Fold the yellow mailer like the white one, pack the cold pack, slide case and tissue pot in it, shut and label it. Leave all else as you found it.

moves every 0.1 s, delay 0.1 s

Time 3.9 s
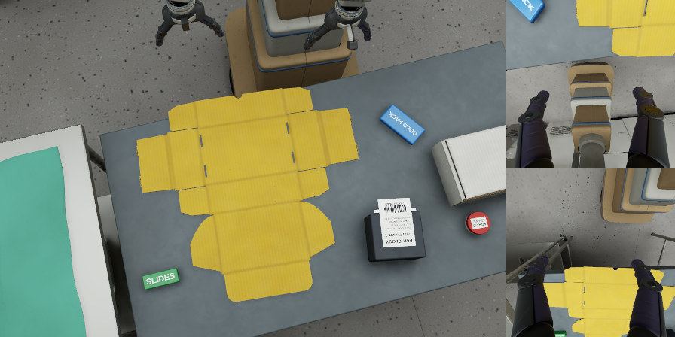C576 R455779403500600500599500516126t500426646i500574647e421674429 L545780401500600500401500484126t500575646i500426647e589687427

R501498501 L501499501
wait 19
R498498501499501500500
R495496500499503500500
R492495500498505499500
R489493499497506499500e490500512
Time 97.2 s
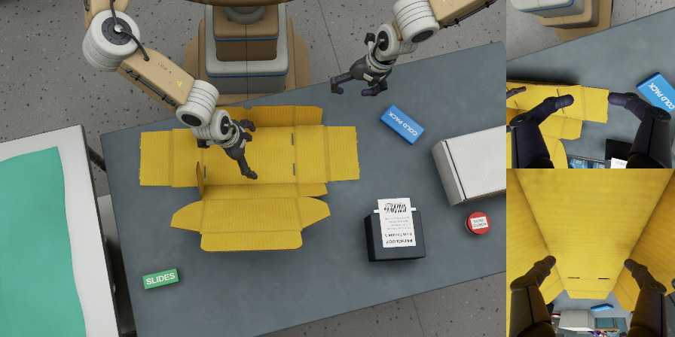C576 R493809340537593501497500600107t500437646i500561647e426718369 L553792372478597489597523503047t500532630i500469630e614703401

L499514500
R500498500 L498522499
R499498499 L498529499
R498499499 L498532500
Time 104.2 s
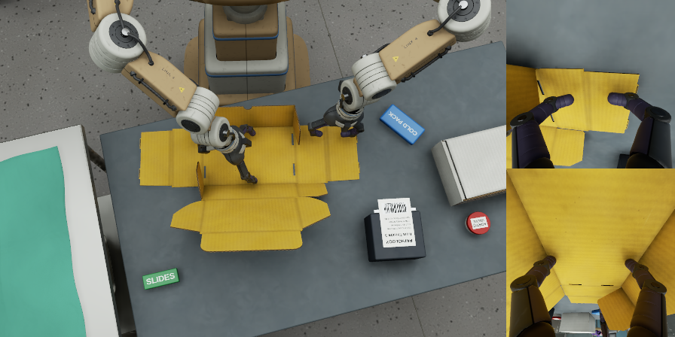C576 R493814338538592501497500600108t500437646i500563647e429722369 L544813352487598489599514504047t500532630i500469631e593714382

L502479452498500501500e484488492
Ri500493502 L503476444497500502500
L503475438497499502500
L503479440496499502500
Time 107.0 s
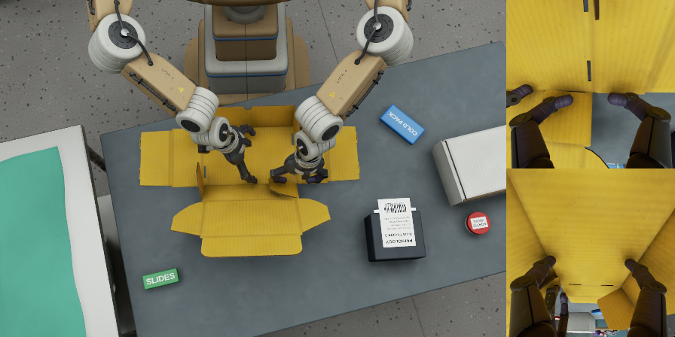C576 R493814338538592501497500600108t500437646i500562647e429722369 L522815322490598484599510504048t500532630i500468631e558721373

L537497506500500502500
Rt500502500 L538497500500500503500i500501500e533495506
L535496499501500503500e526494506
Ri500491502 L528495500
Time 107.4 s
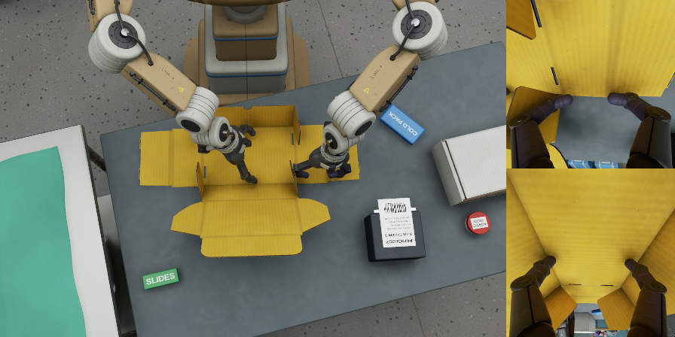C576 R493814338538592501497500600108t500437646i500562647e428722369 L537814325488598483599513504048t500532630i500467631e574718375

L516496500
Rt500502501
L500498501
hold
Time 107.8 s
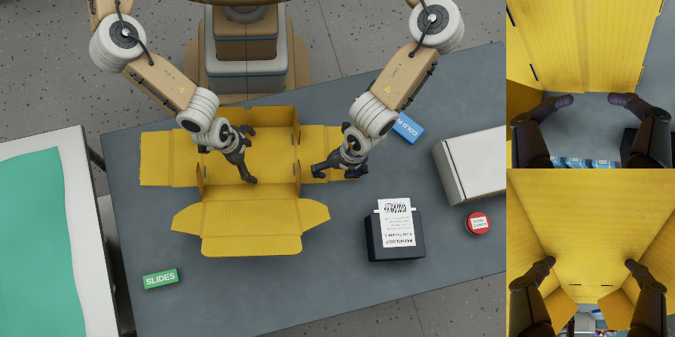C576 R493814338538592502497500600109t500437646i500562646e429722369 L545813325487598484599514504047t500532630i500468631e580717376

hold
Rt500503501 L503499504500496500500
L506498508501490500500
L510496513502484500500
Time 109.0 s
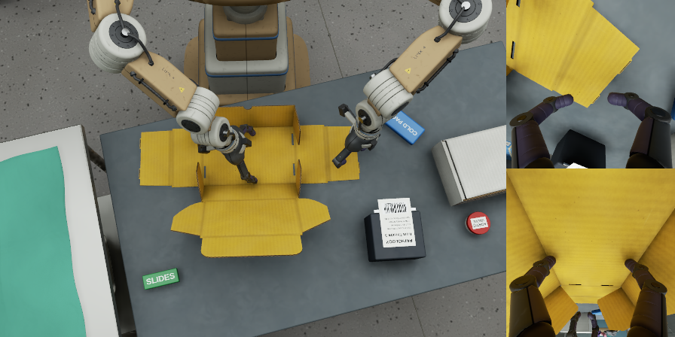C576 R493814338538593501497500600109t500437646i500562646e429722369 L557810338496599484578513561047t500532630i500468631e593716382

L501499502501498500500
hold
hold
Rt500504502 L499507501
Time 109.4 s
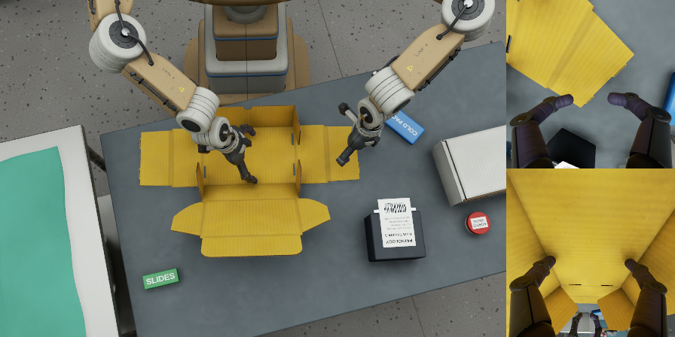C576 R493814338538593501497500600109t500437646i500562646e429722369 L558810339497599485574512566047t500532630i500468631e594715383

L498516501
L498518501
Rt500504501 L498514500
Ri500490503 L497509501
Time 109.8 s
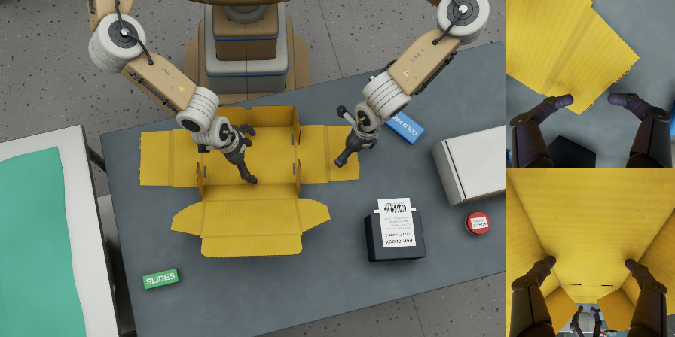C576 R493814338538593501497500600108t500437647i500562646e428722369 L557815339497599486574512566047t500532630i500468631e593719382

L496505501
L495501501
L493499501
Rt500503500i500489502 L493497501t500499500
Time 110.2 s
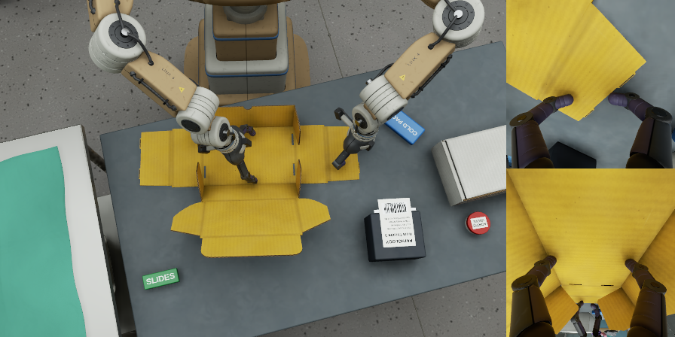C576 R493814338538593501497500600108t500438647i500563647e428722369 L557818339497599485574512566048t500533630i500468631e592721381

L494495501t500498500
L496494501
L499495501t500496499
Ri500488502 L502497501t500495499
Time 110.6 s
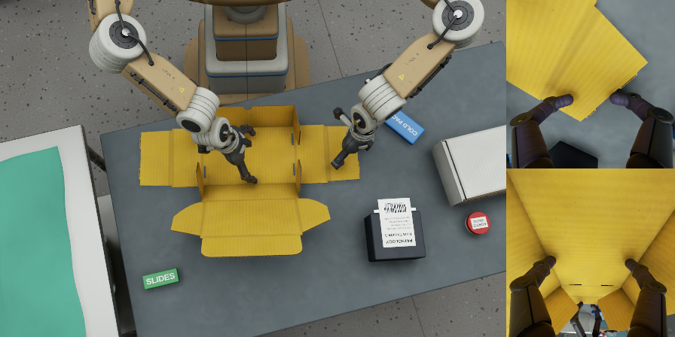C576 R493814338538593501497500600108t500438646i500563647e429722369 L556817339497599485575512565050t500535631i500468631e591720381

L503499501
L502502501
L500505501
L496503500
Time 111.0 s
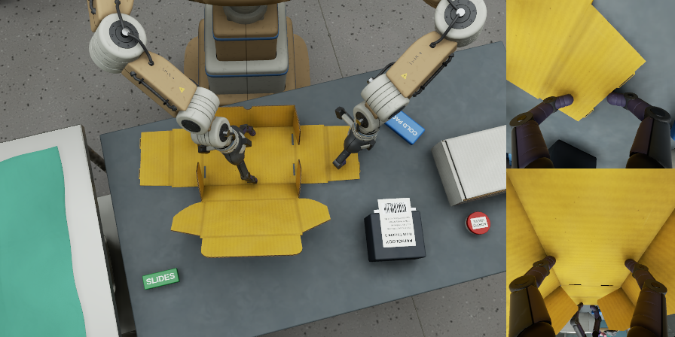C576 R493814338538593502497500600108t500437646i500562646e429722369 L557817339497599485574512566046t500531630i500468631e593720382

L494500500
L493495501
Rt500504502 L493491501t500499500
Ri500488503 L493484501500500502500t500498500
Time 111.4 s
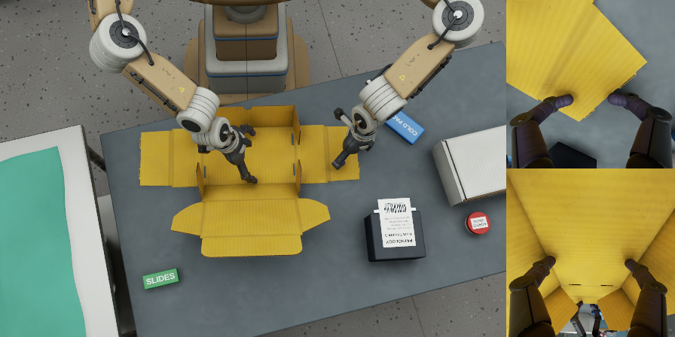C576 R493814338538593501497500600109t500437646i500562646e428722369 L556817339497599485575512566048t500533631i500468631e592720381

L493480502500499504500
Rt500504501 L493478502500499505500
L493479502500500505500t500496500
L494487502500500504500
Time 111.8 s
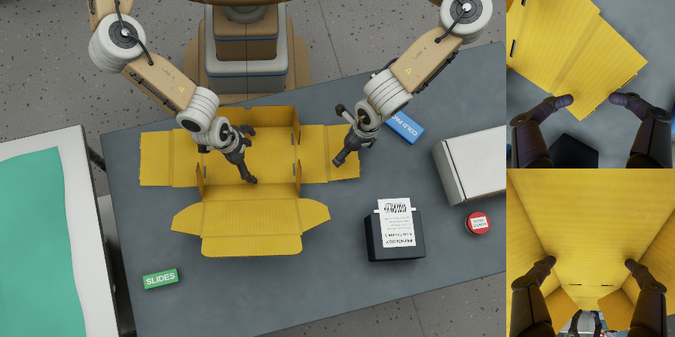C576 R493814338538593501497500600108t500437646i500562647e428722369 L555811339493599485574515566049t500534631i500468631e594717383

L496494501
Lt500497500
hold
L497498501t500497500
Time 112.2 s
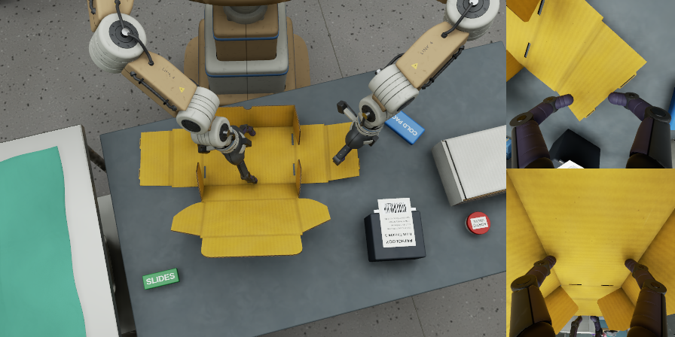C576 R493814338538593501497500600108t500437646i500562647e428722369 L554808339490598485573517566048t500533632i500468631e596716384

L494491501499500505500t500497500
L491483501499500511500e514494508
L489477501500499515500t500496500
Ri500487502 L487474501500500518500
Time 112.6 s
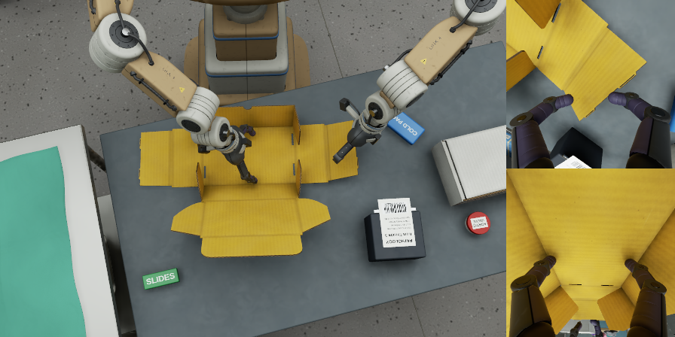C576 R493814338538593501497500600108t500437646i500562647e429722369 L552803339480597485571525566048t500533632i500468631e599715386

L485476501499501518500
L484479501498503517500
L485485501496507514500
L485491502494510511500t500499501
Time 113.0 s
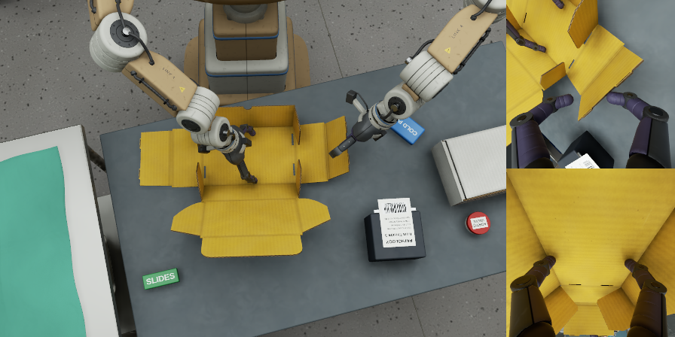C576 R493814338538593501497500600108t500437646i500562646e429722369 L545793339455588484565545561046t500531632i500468631e608715393

L484498504493513508500
L484505505492515505500t500500501
Rt500505501 L485510504491515504500t500501500
L485512504491514504500
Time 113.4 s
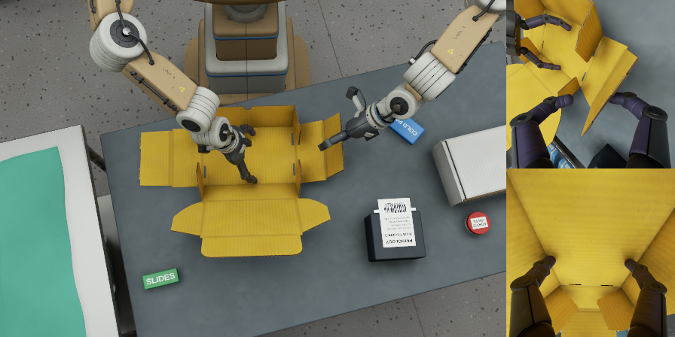C576 R493814338538593501497500600108t500437646i500562646e429722369 L539794341445582485571556543046t500531633i500468631e609718394

L483509504492513502500
Rt500505500i500487503 L481502504493512500500
L478494504493512498500
L477488504493512496500
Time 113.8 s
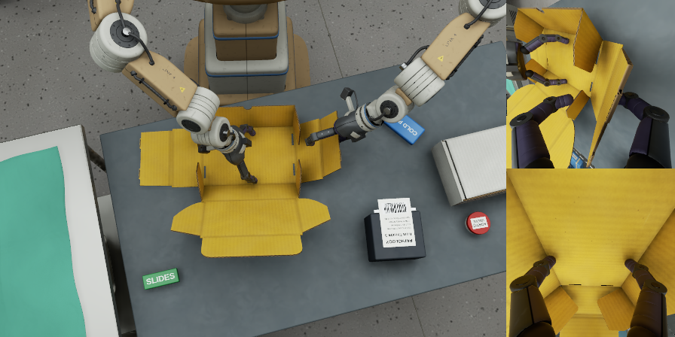C576 R493814338538593501497500600108t500437646i500562646e429722369 L532797342440579487576561522048t500533633i500468631e607721392

Rt500505501 L475486503494511494500t500500499e482485484
L473486503495510492500
L472488501497507489500
Rt500506502 L471489499498503488500
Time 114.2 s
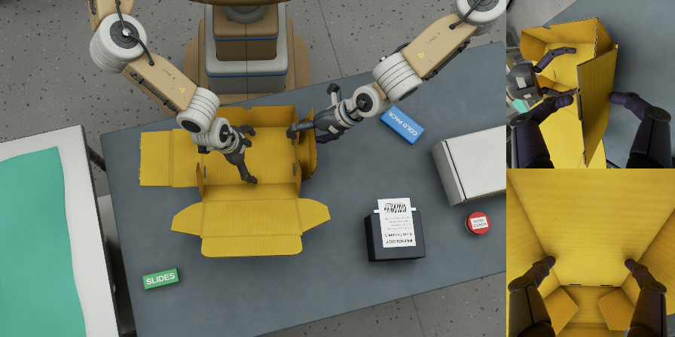C576 R493814338538593502497499600109t500437645i500562647e429722369 L522792343447584489584554504049t500534633i500468631e600715386

L471492499499501488500t500498500
L477493500500500489500
L497489500501500492500
L519483501500500496500
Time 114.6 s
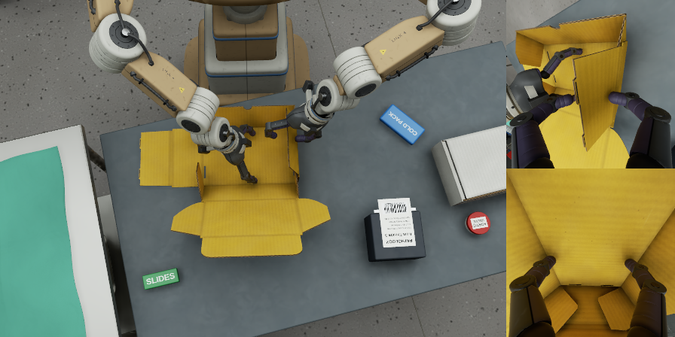C576 R493814338538592502497500600108t500437646i500562647e429722369 L512789342461592490592539502049t500534633i500468631e584709378

L534477502500500497500
Ri500486503 L539474503500500497500t500499500e523480515
Rt500506502 L544477502e526483518
L546485503501500499500t500499498
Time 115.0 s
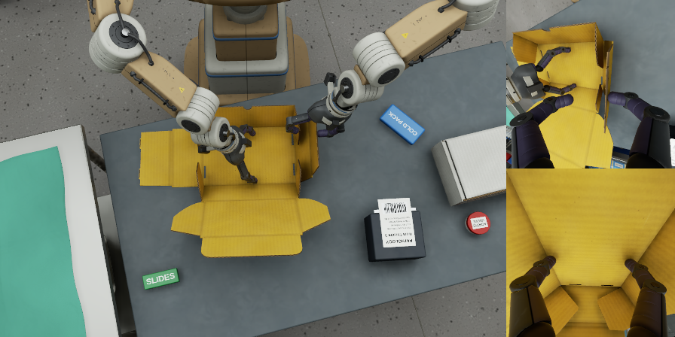C576 R493814338538592502497500600108t500437646i500562647e429722369 L527779343465593489594535502047t500532633i500468631e591702383

L549494503501500500500
L546503502500500501500t500500498
Ri500486502 L542506502500500502500
L533507502
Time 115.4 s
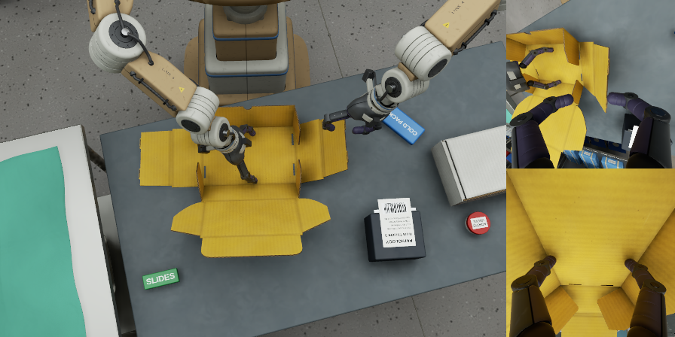C576 R493814338538593501497500600108t500437646i500562647e429722369 L547778344464593489593536502047t500532631i500468631e604701392

Rt500506501 L518504501500500501500
hold
L499499501
hold
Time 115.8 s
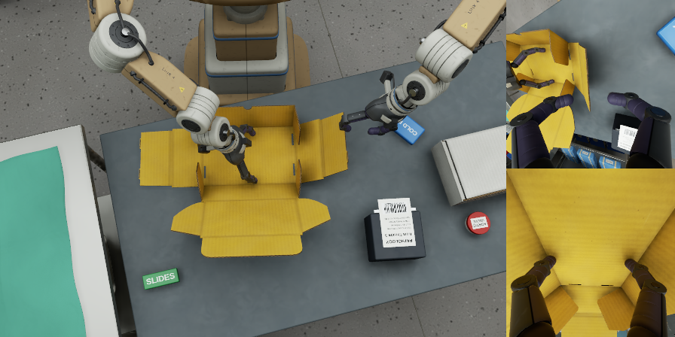C576 R493814338538593501497500600108t500437646i500562647e428722369 L554780344463592489593538502047t500532631i500468631e609703396

hold
hold
R503509503t500506501 L504499501
R508509503 L509499501
R516509504 L514499501
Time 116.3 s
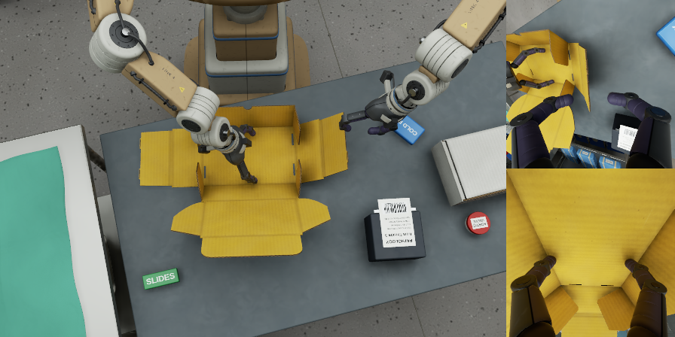C576 R493814338538593501497500600108t500438646i500563646e429722369 L555780344463592489593538502047t500532631i500468631e610703396

R522508504i500485503 L519499501
R524508505 L521499502
R523508505 L520498502e505497507
R519508505 L516498502
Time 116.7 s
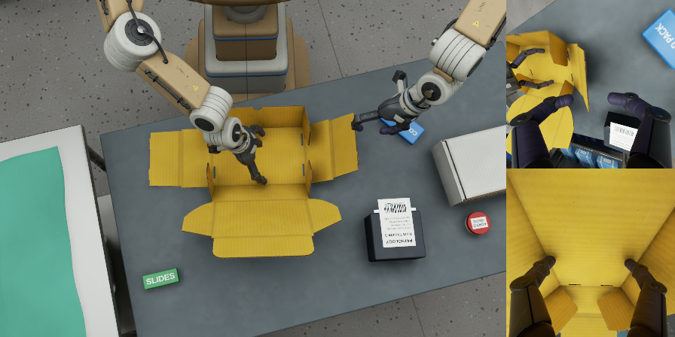C576 R501814338537593501497500600108t500437646i500562646e437723371 L562780344463592490593538502047t500532631i500468631e613704400

R513509504i500488502 L511499501
R507509504i500491502 L505499500
hold
Ri500494502
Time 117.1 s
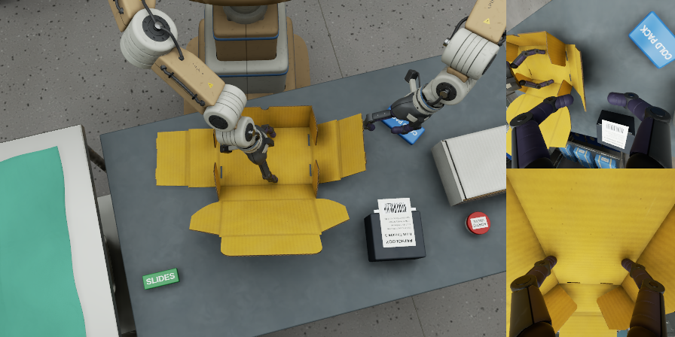C576 R506814339537593502497499600101t500439646i500557647e443725373 L568780344463592489593538502047t500532631i500468631e614703402

Rt500504501i500495502
R501508504t500500501i500499502
R500501504t500489501i500507503
R498491504t500488501i500511503
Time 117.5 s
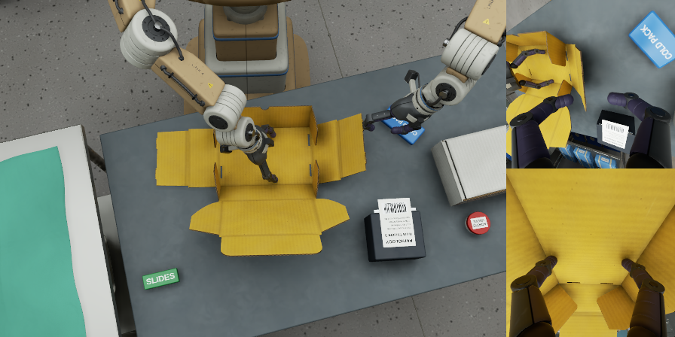C576 R506814338538593502497499600101t500439646i500557647e443725373 L567780344463592490593538502047t500532631i500468631e614703401

R494475503499502499500t500489500i500517500
R488458501500503499500t500495499i500511498
R483451501502505498500t500498499i500505497
R479452502505509497500
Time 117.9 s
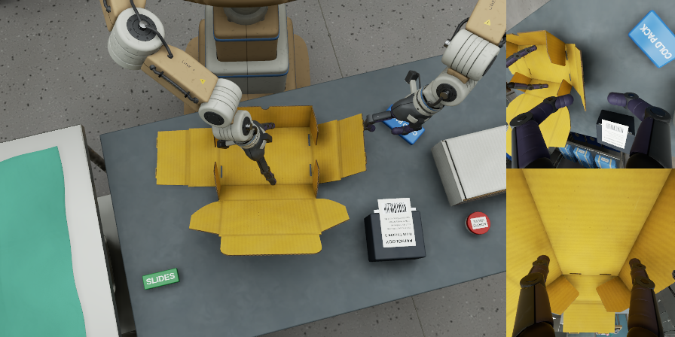C576 R504804339538592501499499600126t500426647i500572649e436717371 L567780344463592490593538502047t500532631i500468631e614703402

R478459501508515496500
R478468501512520495500
R479479501515525493500e466501498
R480487501518529491500e464509499
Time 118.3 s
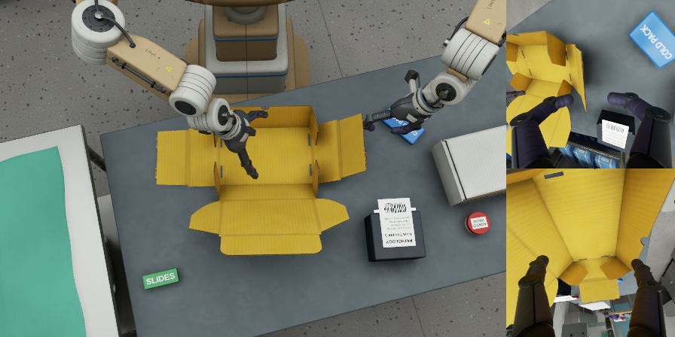C576 R496787339544590502520488597126t500426646i500573647e421709369 L567780344463592490593538502047t500532631i500468631e614703402

R481492501520531490500e465515503
R481494501521532490500
R483495501522531491500
R483495501525530491500
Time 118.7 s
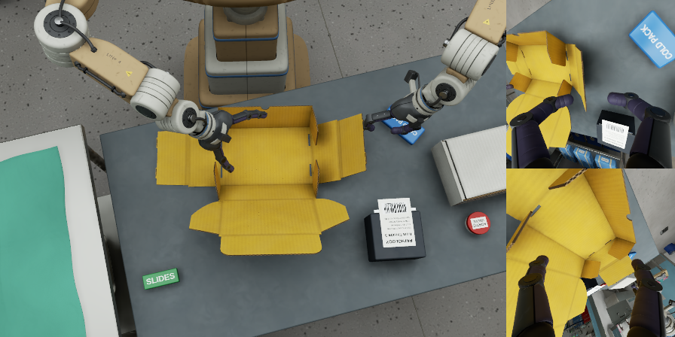C576 R488783339557582503556459572126t500426646i500574647e405714369 L567780344463592490593538502047t500532631i500468631e614703402

R483496502526529490500
R483498501526528491500
R483500501527527491500
R483503502528526491500
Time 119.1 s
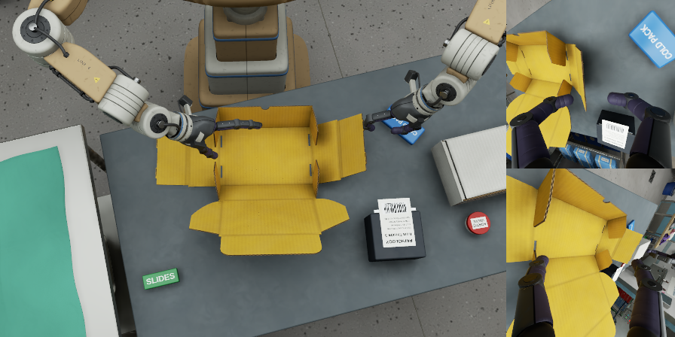C576 R482782338569572504570432522126t500425646i500574647e392723373 L567780344463592489593538502047t500532631i500468631e614703402

R484507502529525491500
R484510501530524490500
R484511501531523490500
R483512501532522491500
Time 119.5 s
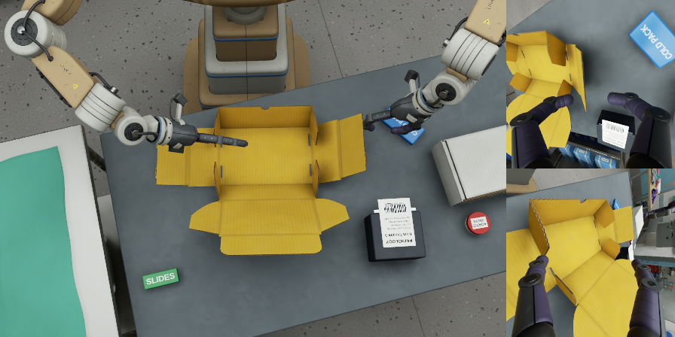C576 R474785339581558505555427459126t500425646i500574647e383736380 L567780344463592490593538502047t500532631i500468631e614703402

R483513501533521491500
R483513501533519491500
R483515501533517491500
R484516501532516491500e502515506
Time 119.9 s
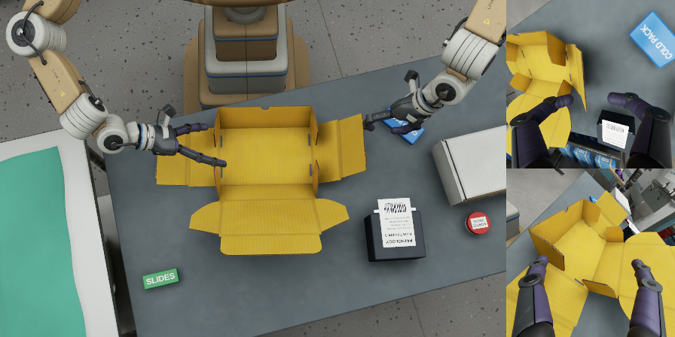C576 R468790338588547505531450419126t500425646i500574647e380743384 L567780344463592490593538502047t500532631i500468631e614703402

R487522502530514492500
R490528502526511493500
R493527502519508495500
R496521501512505497500
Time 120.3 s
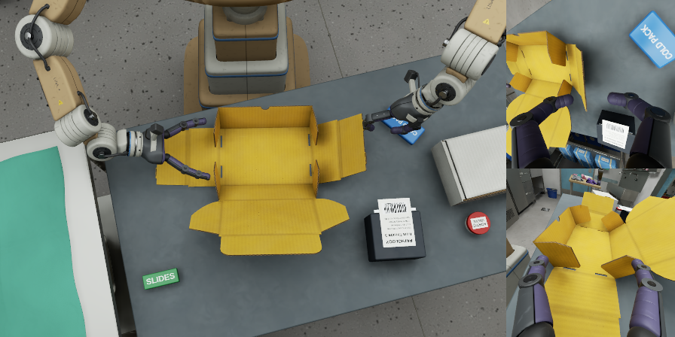C576 R463799338594534504508489401126t500425646i500574647e382750387 L567780344463592490593538502047t500532631i500468631e614703402

R498511502505503499500
R500503502501501500500
R500499502
hold
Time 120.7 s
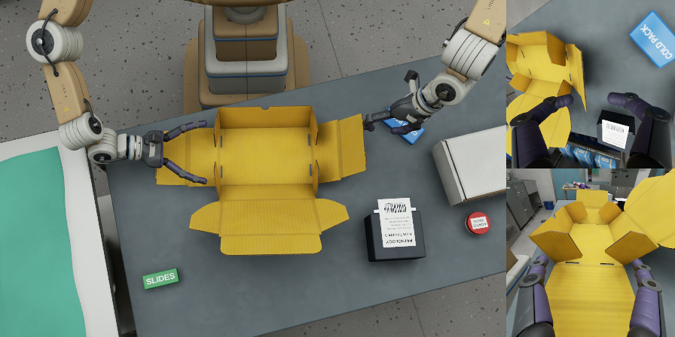C576 R462805338595531503503500400126t500425646i500574647e386753387 L567780344463592490593538502047t500532631i500468631e614703402

hold
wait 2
R501498501
hold
hold
